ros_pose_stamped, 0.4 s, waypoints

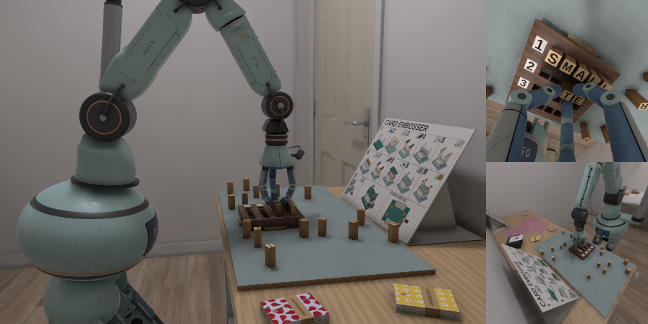R 391 -8 74, -3 -1 -100, 1 -100 1, 20, tips 0 -17 146, 16 9 147, -16 9 147. Base. Camera 189 -1007 364, 11 98 -18, 99 -12 -3
pose: {position: {x: 0.3906, y: -0.0077, z: 0.0742}, orientation: {x: 1.000, y: 0.006, z: -0.014, w: 0.007}}
gripper: {position: 0.0200}
thumb: {thumb_x: 0.0000, thumb_y: -0.0170, thumb_z: 0.1463}
index: {index_x: 0.0156, index_y: 0.0093, index_z: 0.1469}
middle: {middle_x: -0.0163, middle_y: 0.0094, middle_z: 0.1466}
base: {forward: 0.0000, left: 0.0000, turn_left: 0.000}

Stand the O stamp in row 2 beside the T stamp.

pose: {position: {x: 0.4133, y: -0.0406, z: 0.0922}, orientation: {x: 0.992, y: 0.125, z: -0.009, w: 0.005}}
gripper: {position: 0.0250}
thumb: {thumb_x: 0.0000, thumb_y: -0.0197, thumb_z: 0.1464}
index: {index_x: 0.0181, index_y: 0.0107, index_z: 0.1470}
middle: {middle_x: -0.0178, middle_y: 0.0104, middle_z: 0.1467}
base: {forward: -0.0002, left: 0.0002, turn_left: 0.000}
